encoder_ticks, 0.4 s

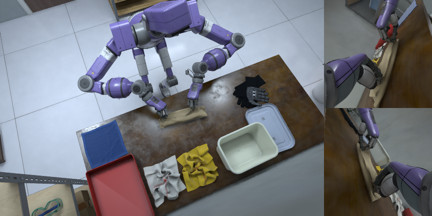R joints 81 59 -58 137 23 -53 28, 516 -107 42, 53 0 -85, 60 71 38, 0, tips 16 43 122, 23 58 125, 6 58 124, -11 43 56. L joints 93 57 -71 136 19 -56 36, 516 86 42, 53 0 -85, -60 71 -37, 0, tips 17 -43 122, 24 -57 125, 6 -55 124, -10 -43 56. Torso joints 265. Base. Camera 883 -234 1200, -33 11 -94, 33 94 0
2968,2724,1393,3603,2308,1440,2365,0,16,43,122,23,58,125,6,58,124,-11,43,56,3102,2702,1241,3600,2266,1414,2461,0,17,-43,122,24,-57,125,6,-55,124,-10,-43,56,265,0,0,2048

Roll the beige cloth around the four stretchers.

2962,2724,1392,3606,2296,1440,2367,0,16,49,120,23,53,123,6,54,123,-11,43,56,3095,2704,1242,3603,2254,1417,2465,0,17,-50,119,23,-51,123,6,-52,122,-10,-43,56,265,0,0,2048
